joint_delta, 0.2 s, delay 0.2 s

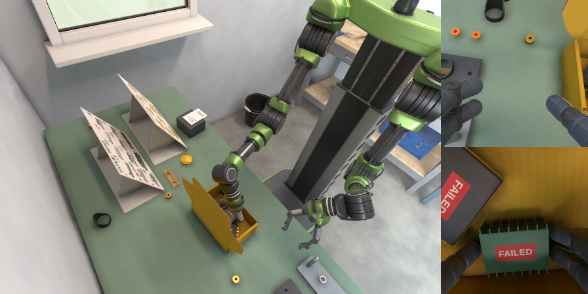R joints -17 35 56 39 -82 101, 642 25 824, 0 0 -100, 6 -100 0, 64, tips 0 -41 145, 12 40 147, -12 40 146. L joints 17 3 124 48 -95 80, 567 264 991, 64 4 -77, 7 -100 0, 60, tips 0 39 145, 12 -38 146, -12 -38 146. Torso joints 620. Base. Camera 1017 339 1829, -42 -49 -76, -81 58 8

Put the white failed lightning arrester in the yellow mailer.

R500496558497458533501t500499500i500500500m500500500 L500500500500500500501t500500500i500500500m500500500 B500500500
